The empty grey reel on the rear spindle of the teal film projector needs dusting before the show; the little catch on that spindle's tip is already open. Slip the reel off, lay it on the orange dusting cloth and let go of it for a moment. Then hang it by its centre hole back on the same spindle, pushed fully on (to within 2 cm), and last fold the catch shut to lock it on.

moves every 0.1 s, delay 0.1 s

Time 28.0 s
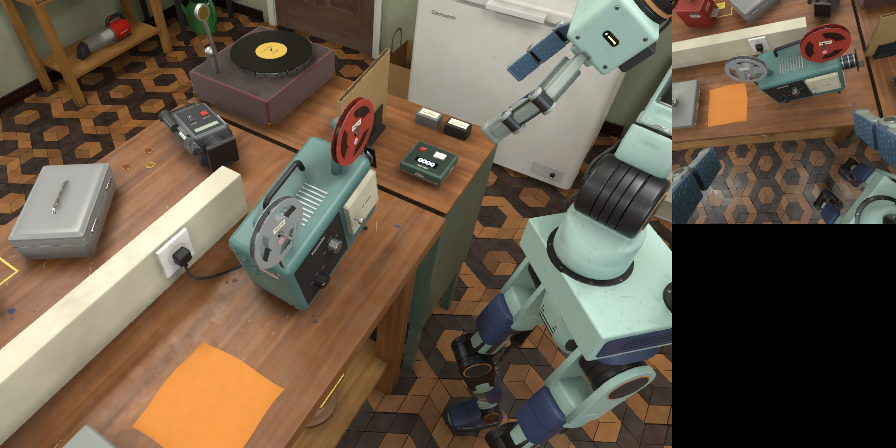C548 R548596389447582521541503591138e641571433

hold
Re495500505
Re488500511
Re483500515
Re480501516
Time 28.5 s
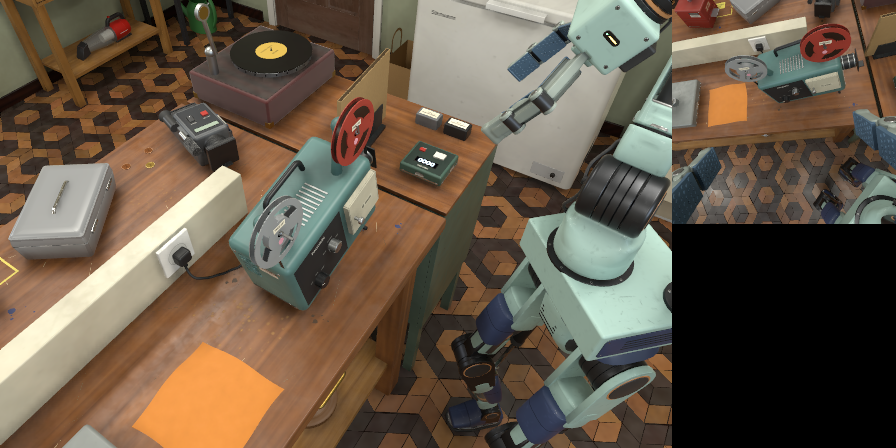C548 R548596389447582521541503591138e639571435

Re479501515
Re479501514
Re479501513
Re478502513
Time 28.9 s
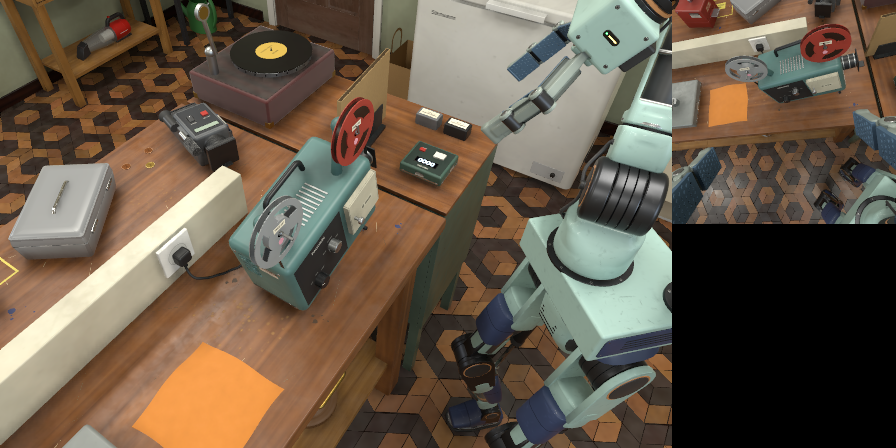C548 R548596389447582521541503591138e630571442

Re477502512
R499500500e477502511
R493501502501502501500e490500503
R485502504502503504500e501498496
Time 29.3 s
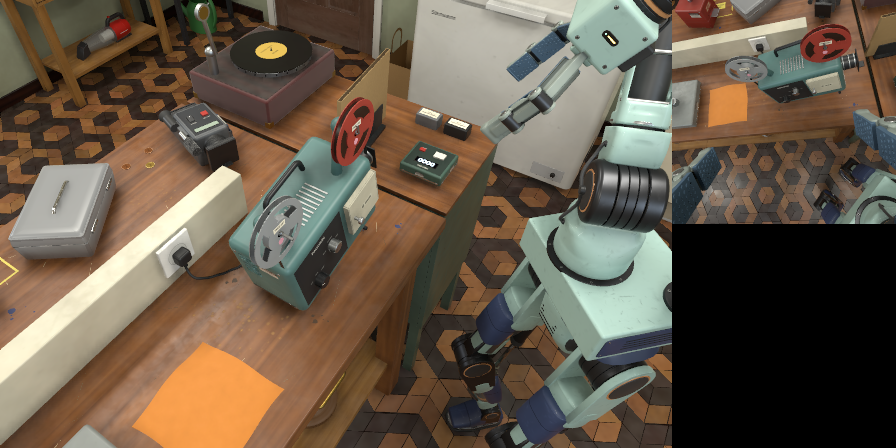C548 R547596389447582522541503591138e620572447

R475505506504505507500
R464507509506507510500
R455515510509509514500
R452524510511509517500
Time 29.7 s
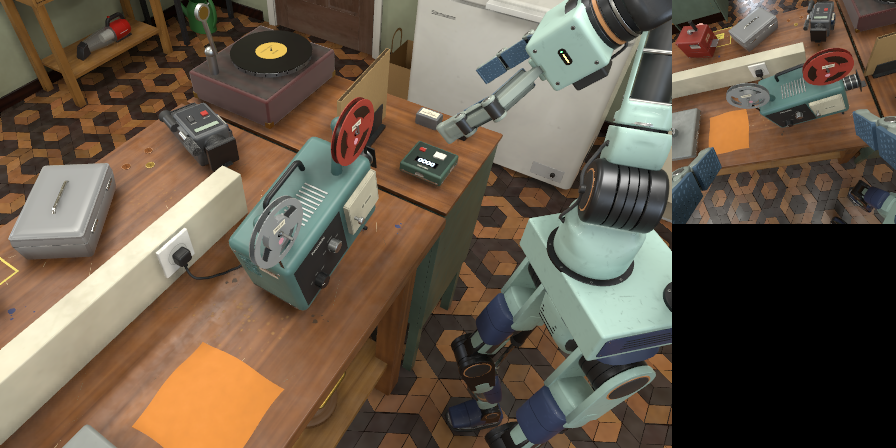C548 R534599392440573532549502587138e621570443

R454534507513509519500e494486469
R458542503515508520500
R465548498515505520500
R472552495515503519500
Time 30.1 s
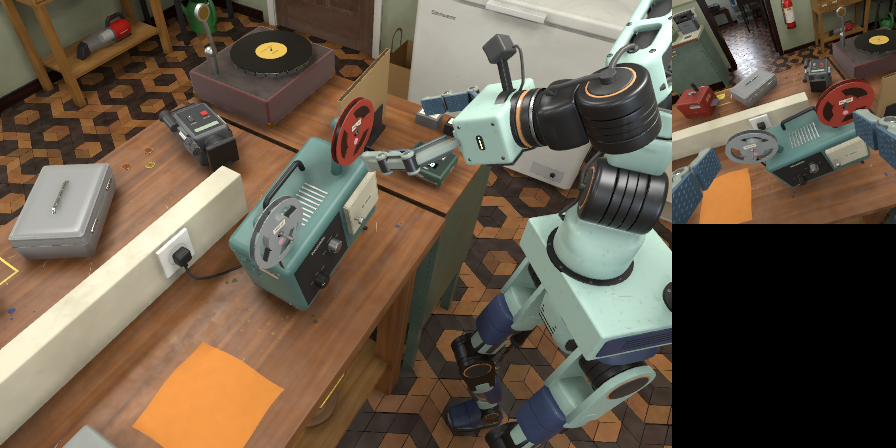C548 R515614395430546554561500579138e618563428

R478553493514502517500
R482549491512501515500
R484547491512499514500
R485544491511498513500e459525410
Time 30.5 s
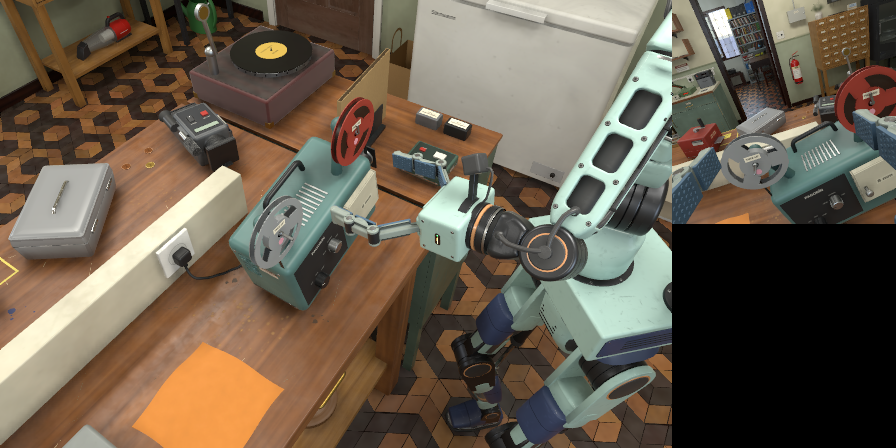C548 R506636392424515563564500577138e604560394

R486542490510498512500
R486539488510498513500
R484539489510497513500
R483538489510496513500
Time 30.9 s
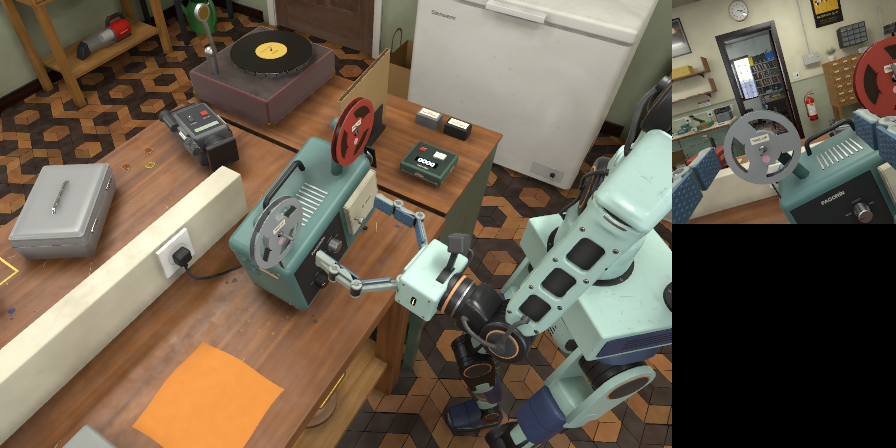C548 R500653388422488562562500579138e586575356

R482536489510496513500
R481533488510496513500
R484526491508496510500
R489518494505496507500
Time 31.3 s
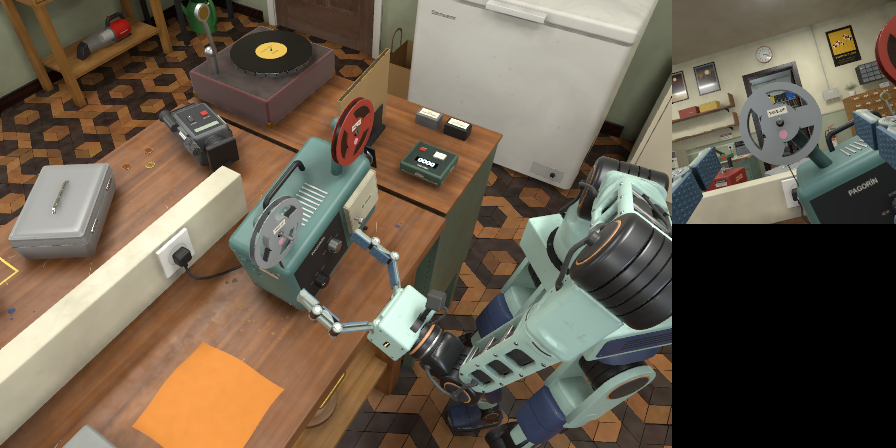C548 R491668383424464554557500582138e571607332

R494509497503497504500
hold
R500500500
hold
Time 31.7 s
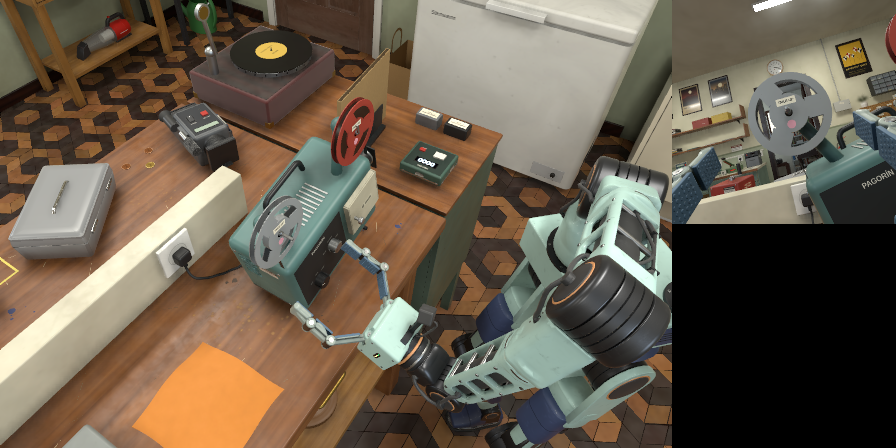C548 R489671381424457550555500584138e567619328

R500500500
R496497503
R491492508
R485487513
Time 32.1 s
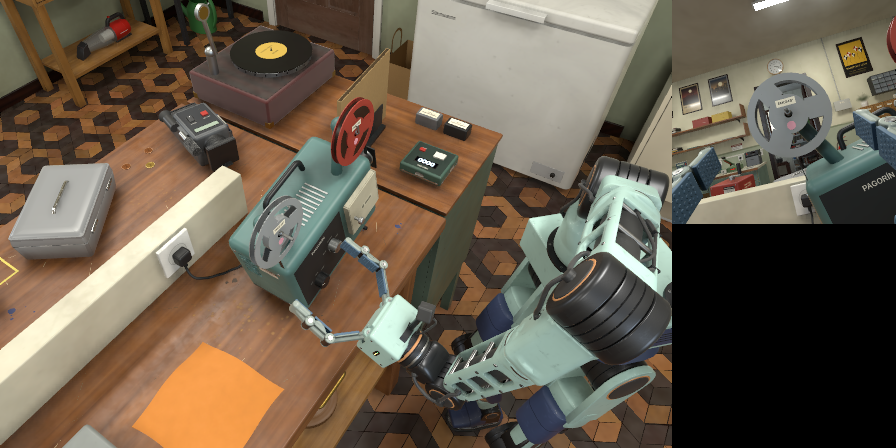C548 R488670382424458549555500584138e567618328

R481483517
R479482518
R479484517
R483489514
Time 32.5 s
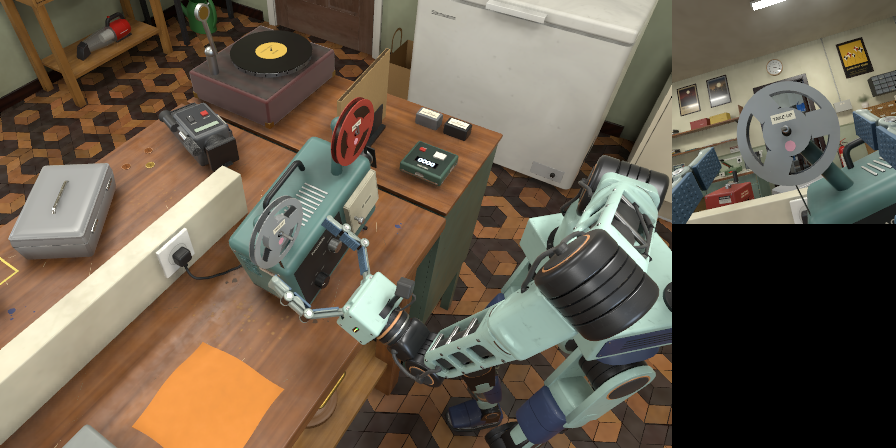C548 R480663389424458550555500584138e564614333

R485493512
R487497509
R489499508
R493500504
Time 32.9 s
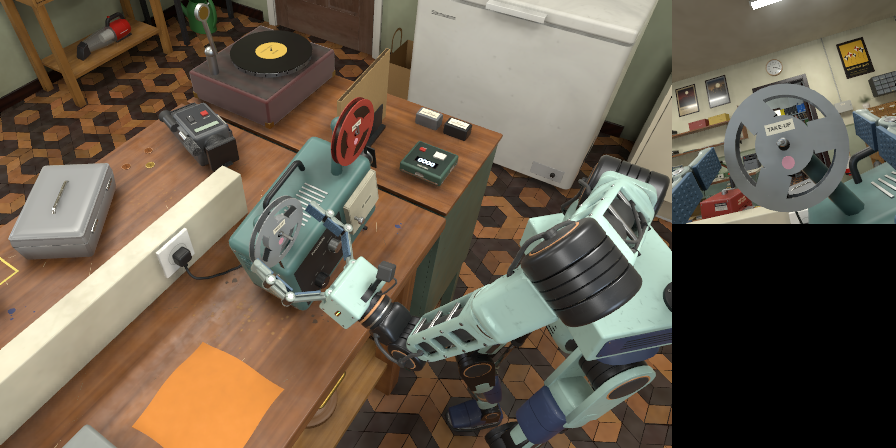C548 R473661394424458550555500584138e561612336

hold
hold
R501500500500500500480
hold
R500500500
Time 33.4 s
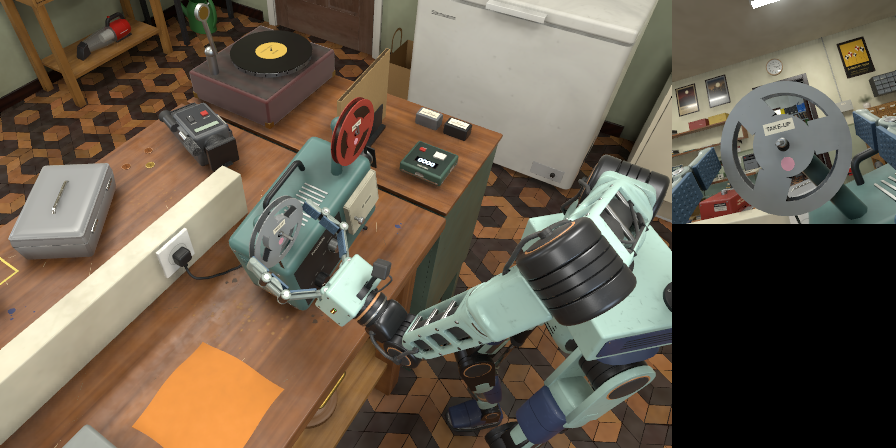C548 R472661395424458550555500584138e560613336

hold
hold
hold
R507500495
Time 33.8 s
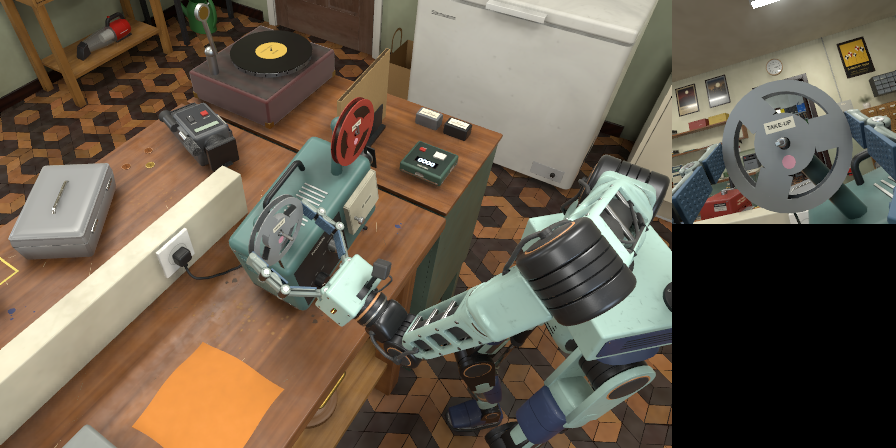C548 R472661395424458550555500584126e560613336

R514499490
R522499485
R525500482
R526501480499500499500
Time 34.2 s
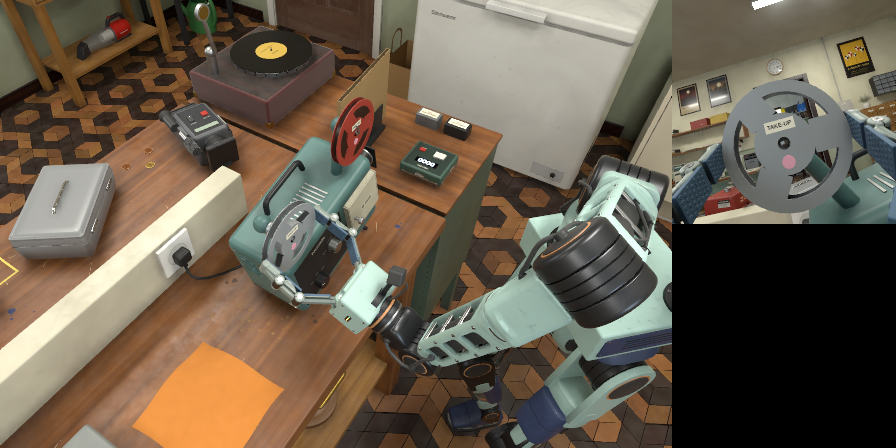C548 R479660390424458550555500584126e563611335

R523503478499500497500
R516510473497498492500
R508517467495497487500
R499525461493495481500
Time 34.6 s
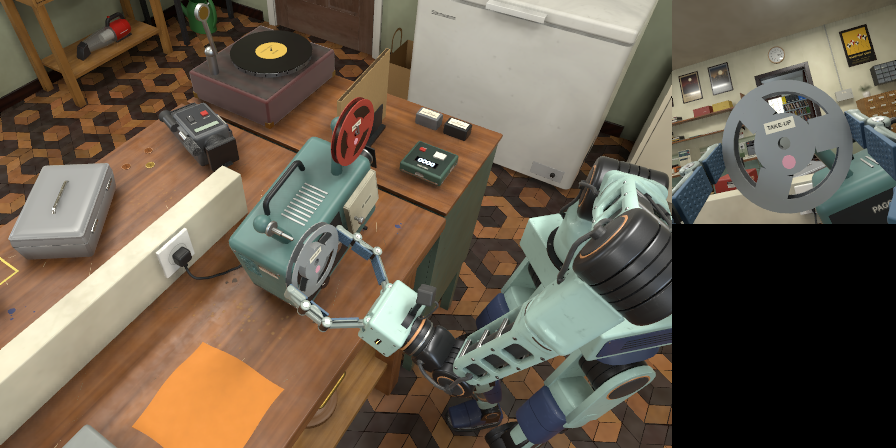C548 R488664379419467549553498585126e572606332

R492531456492494476500
R488533455491493473500
R486534457490492473500
R481533464490492473500
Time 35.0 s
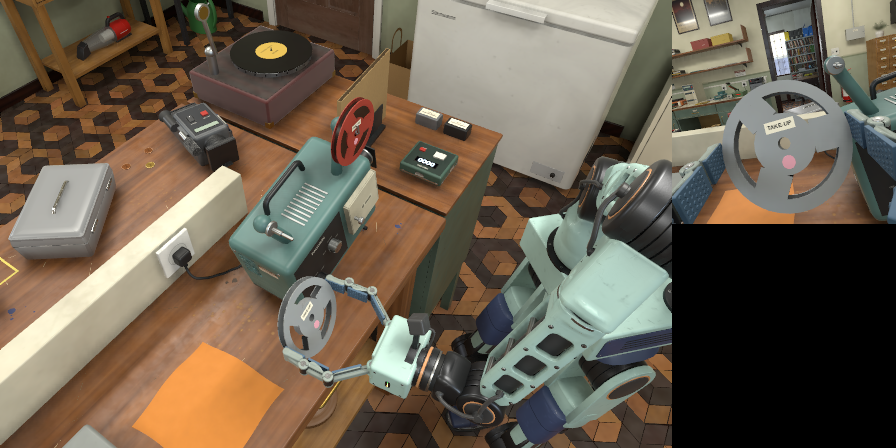C548 R484677361410503544543491590126e577594338

R475533472490492473500
R468533480490492473500
R462533489490492473500
R456532498490492473500
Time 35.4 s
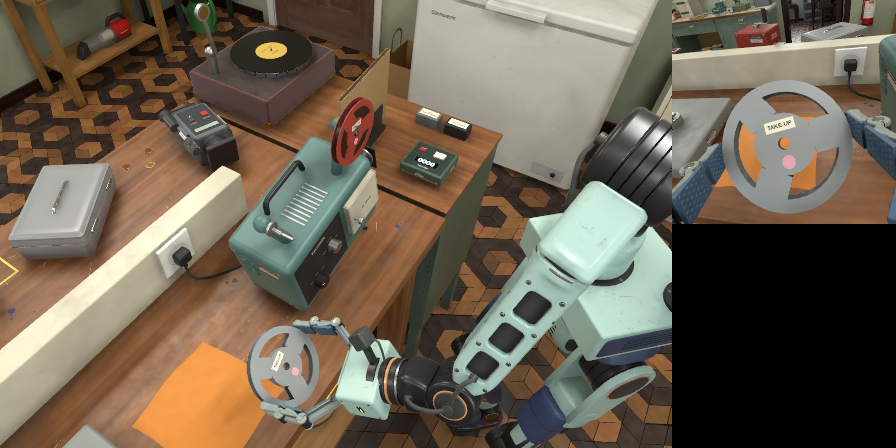C548 R473692349416544532530489595126e573587349

R451531506490492474500
R453527509491493477500
R456524510492494480500
R460522511493495483500
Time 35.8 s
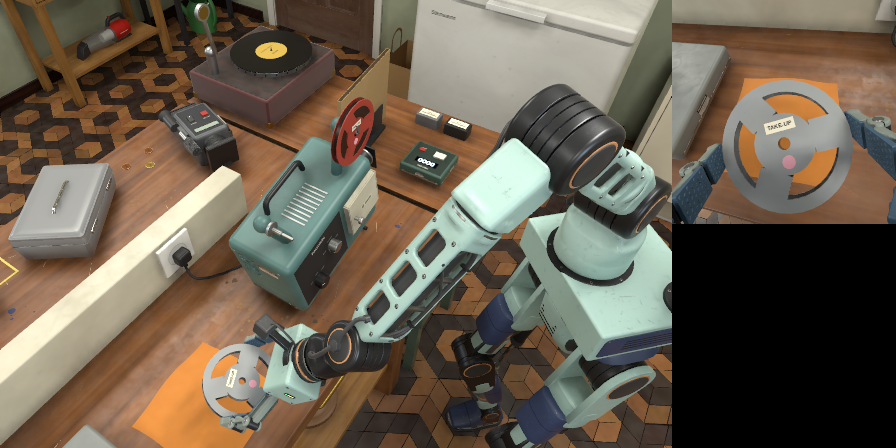C548 R453705350435575517517493598126e557589362

R462524512493495484500
R467526511494496485500
R477525509495498489500
R486525506497499494500
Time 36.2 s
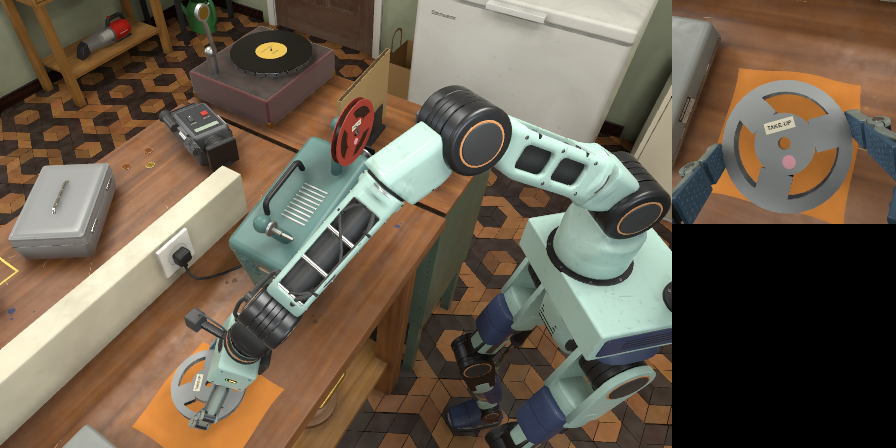C548 R438715353454589506509498600126e536602383

R493524503498499497500
R497524502
R499521502
R500516500
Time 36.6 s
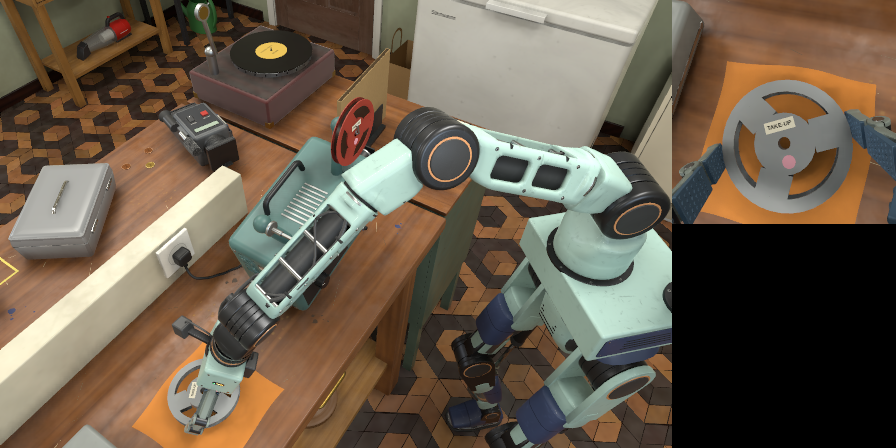C548 R435725354458591503508500600126e529612388

hold
hold
R501500501
hold
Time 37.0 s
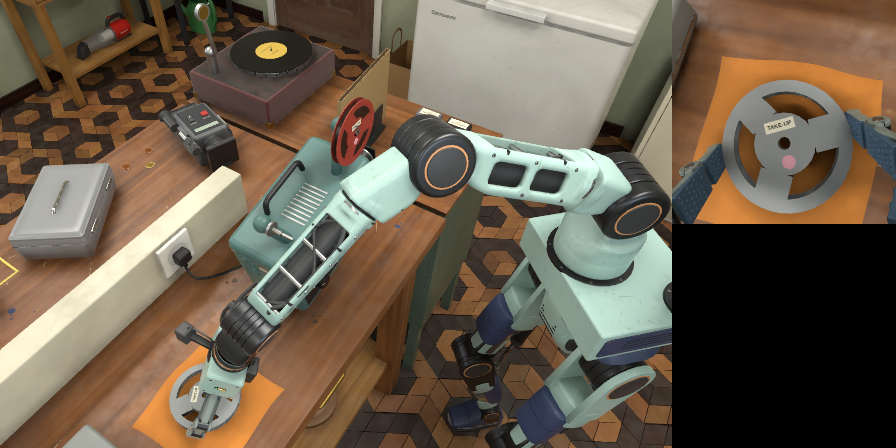C548 R435728354458591503508500600126e528615387

hold
R500502500
R500505500
R500506500
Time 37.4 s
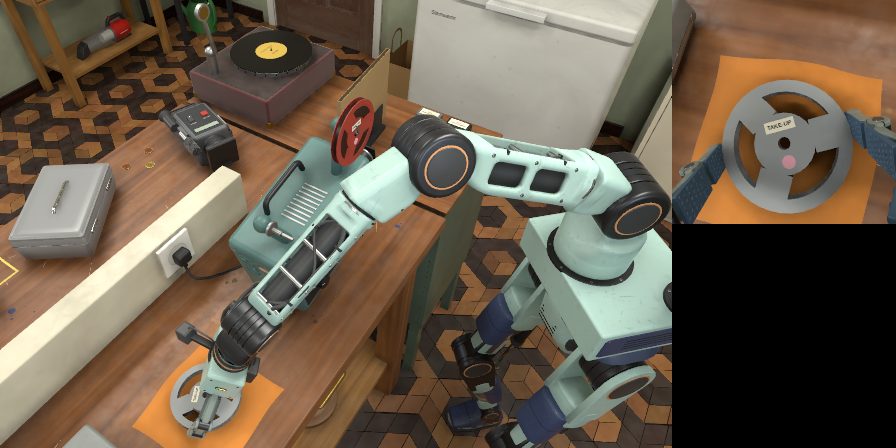C548 R435729354458591503508500600126e528615387

R500505500
R500505500
R500506500
R500506500
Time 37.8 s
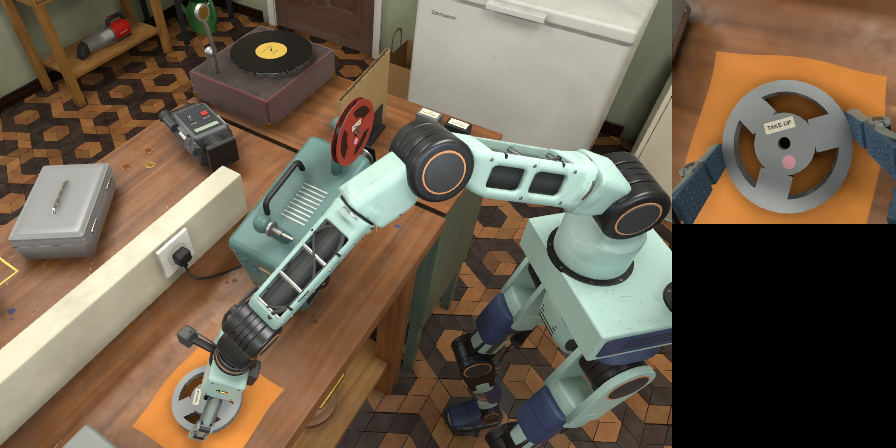C548 R435731354458591503508500600126e528616387

R500505500
R500505500
R500507500
R500500500
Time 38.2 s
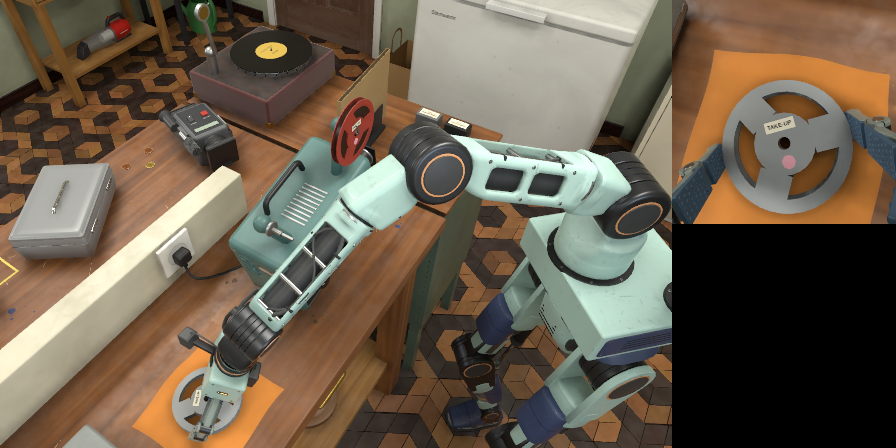C548 R435733354458591503508500600126e527618386

hold
hold
hold
hold
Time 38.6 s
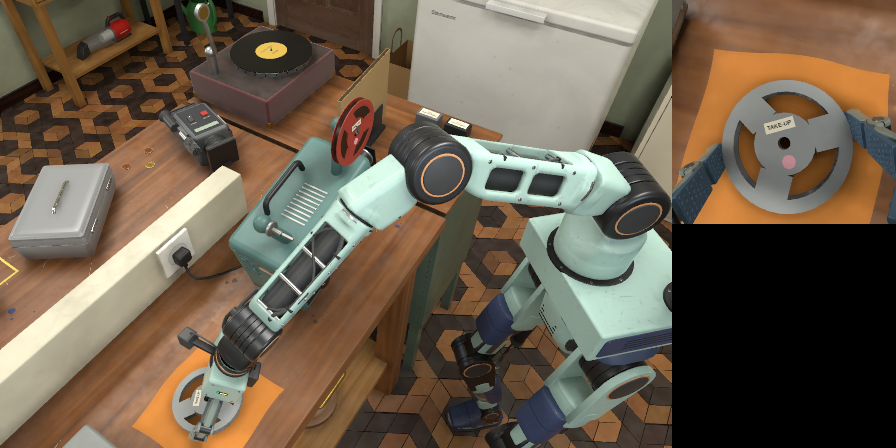C548 R435733354458591503508500600126e527617386

hold
R500500500500500500512
hold
hold
hold
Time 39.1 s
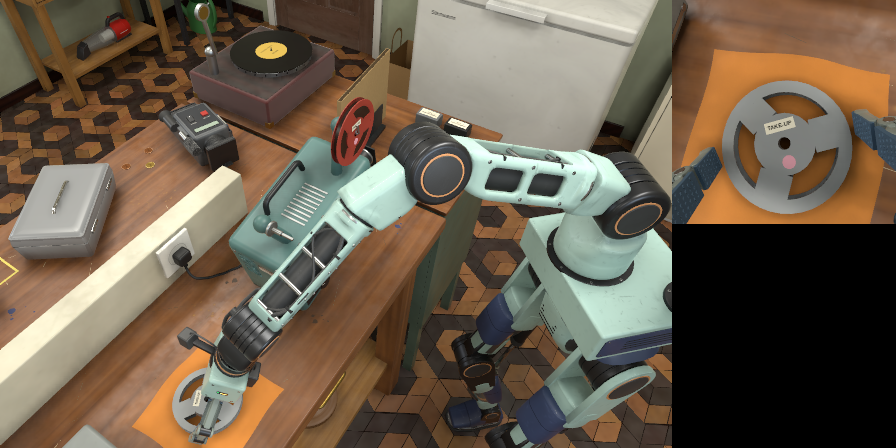C548 R435733354458591503508500600138e527617386

R500497500
R501491500
R501487500
R500486500
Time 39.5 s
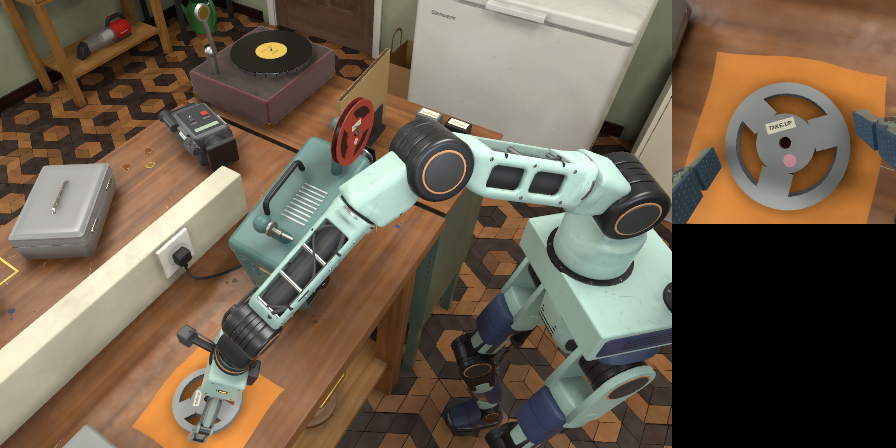C548 R435730354458591503508500600138e528616387

R500489500
R500492500
R500496500
hold
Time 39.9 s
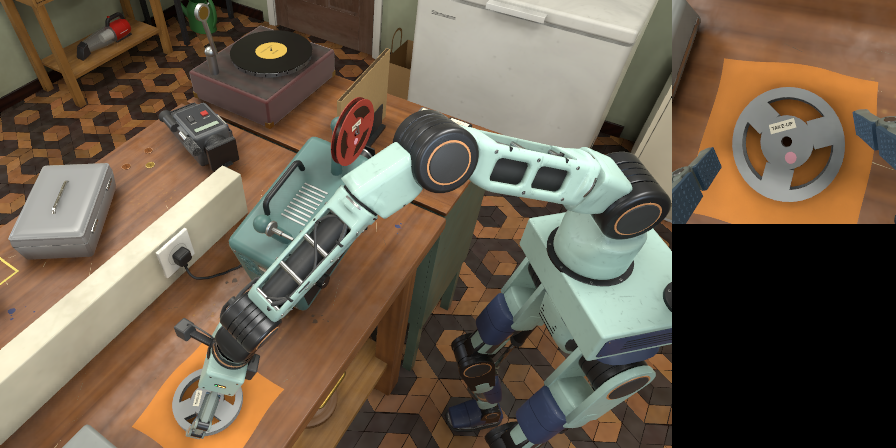C548 R435726354458591503508500600138e529613388

hold
R499505500
R499510500
R500512500
R500511500
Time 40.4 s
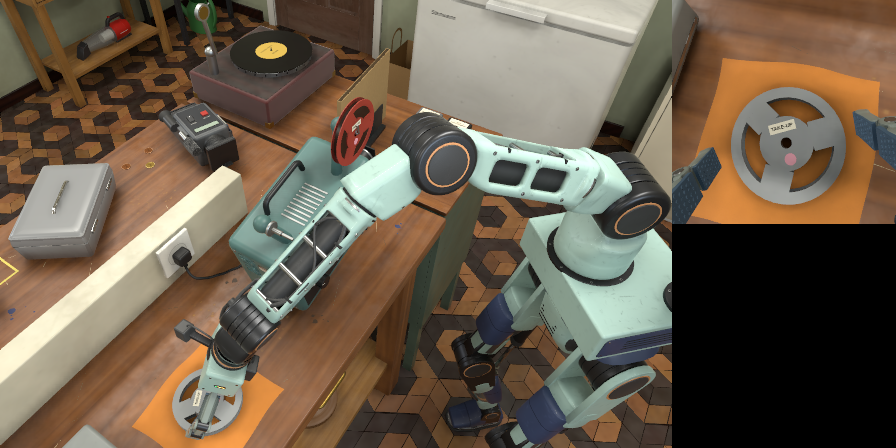C548 R435728354458591503508500600138e528615387

R500510500
R500509500
R500506500
hold
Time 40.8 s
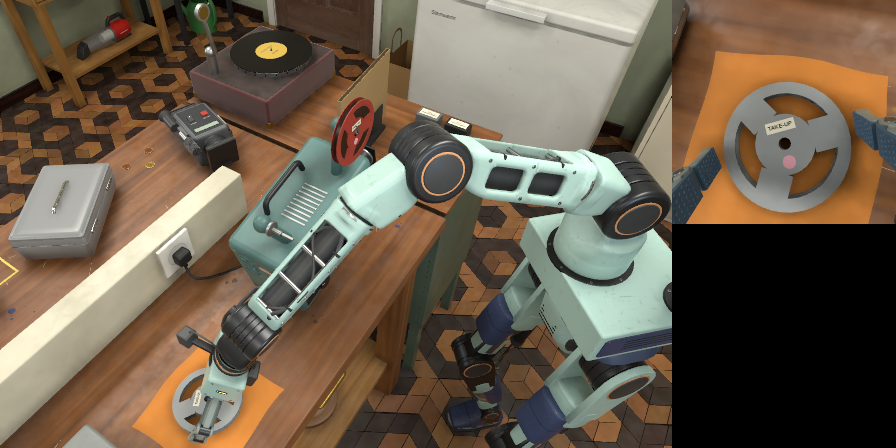C548 R435732354458591503508500600138e527617386

hold
R500500500500499499480
hold
R500500500500500500500
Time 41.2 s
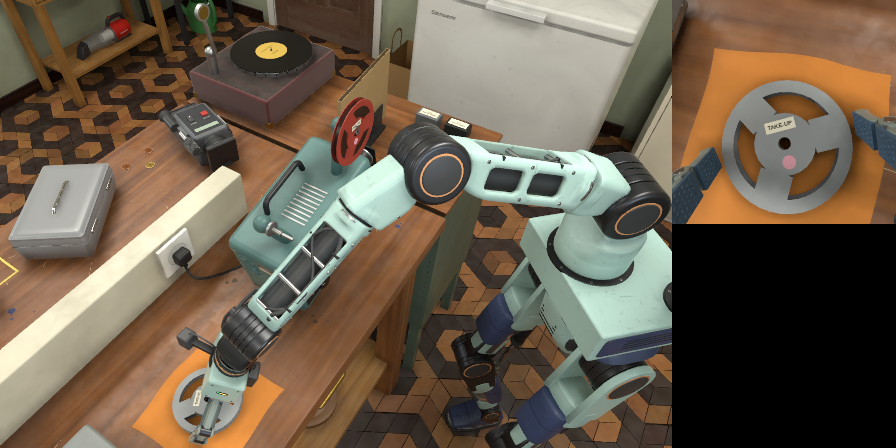C548 R435733354459591503507500600134e527618387

hold
hold
hold
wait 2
R500492500
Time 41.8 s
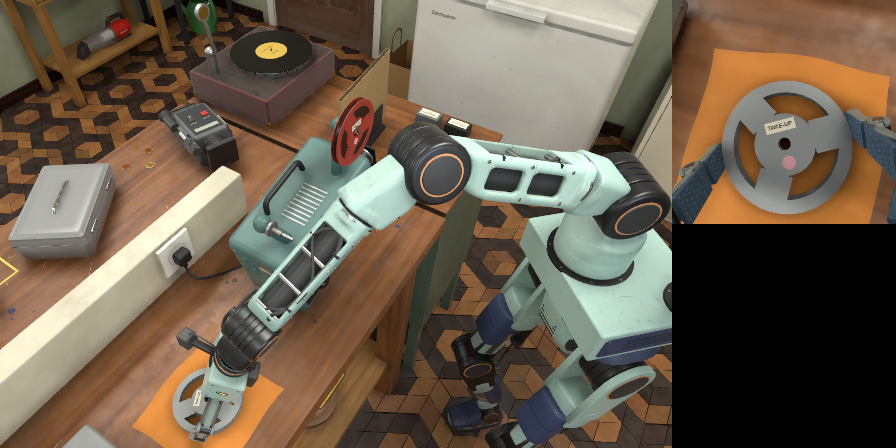C548 R435733354459591503508500600126e527618387

R500483500
R500472500
R503468500501501501500
R509467498502501503500
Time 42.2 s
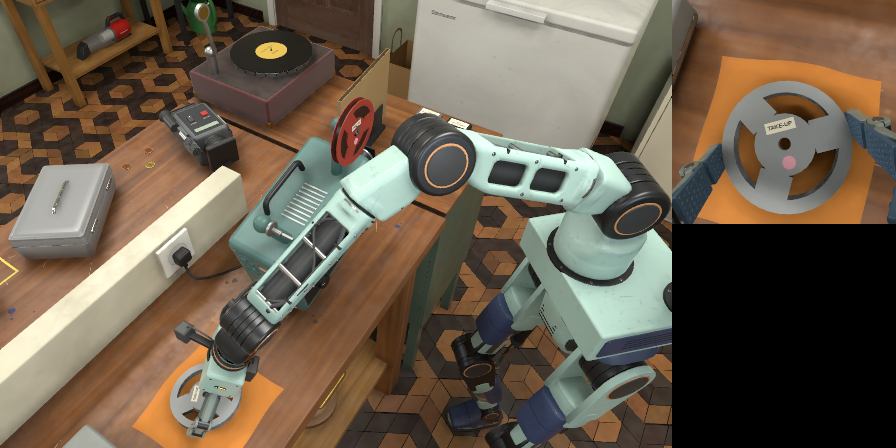C548 R435726354458591503508500600126e529613388

R515468496503502507500
R525471493505503512500
R535473491506504515500
R538475491507505516500
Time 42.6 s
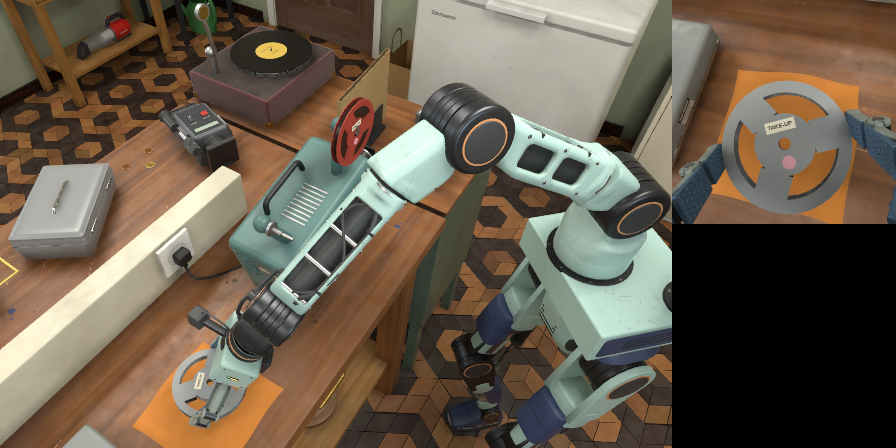C548 R442712353449585508510497599126e539598381

R538477492507505517500
R538478492507505518500
R542474493508507520500e549492459
R545470495509508524500e543495468
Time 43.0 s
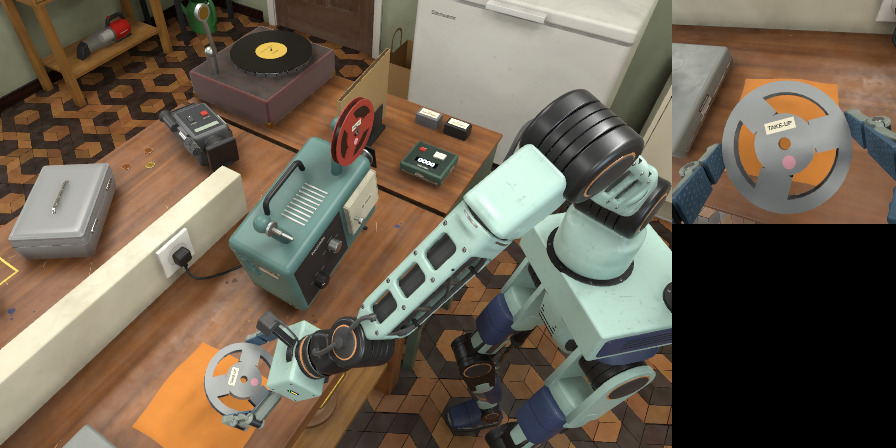C548 R458702350430569518518493598126e563588356

R543468502509507526500
R538467509510507527500
R531467518510507527500
R525467525510507527500
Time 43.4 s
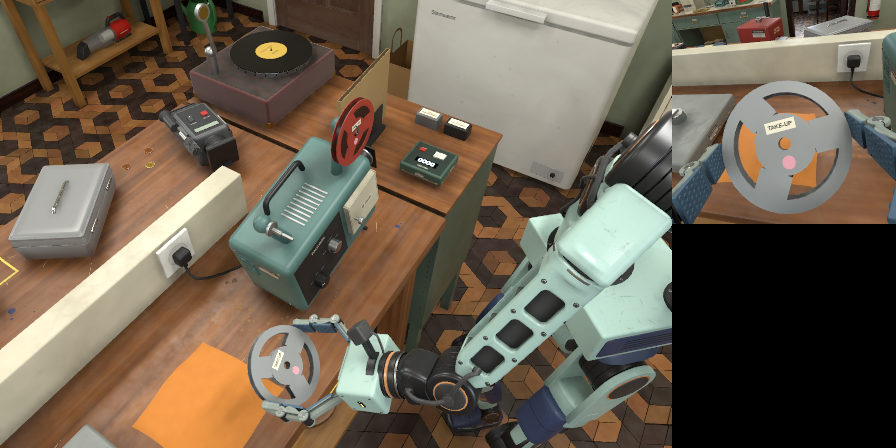C548 R477688351413537533531490595126e579586345

R519467533510508527500
R515467539510508528500
R512469543510507527500
R510470543510507526500
